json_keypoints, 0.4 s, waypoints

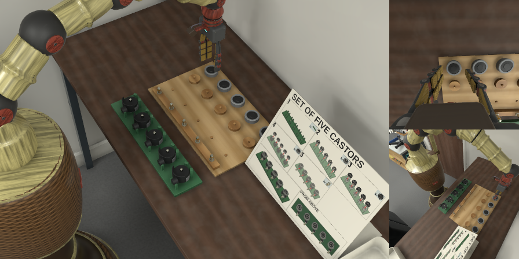R 711 372 70, 0 -1 -100, 31 -95 1, 61. Base. Camera 314 -1070 1491, 14 62 -77, 97 -23 -1
{"arm": {"points": [711.3, 373.0, 190.1, 698.2, 410.9, 69.9, 723.2, 333.4, 70.3]}, "base": [0.0, 0.0, 0.000]}

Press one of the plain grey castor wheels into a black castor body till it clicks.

{"arm": {"points": [711.1, 374.1, 172.1, 698.7, 412.9, 52.1, 723.7, 335.4, 52.1]}, "base": [0.6, -0.1, 0.000]}
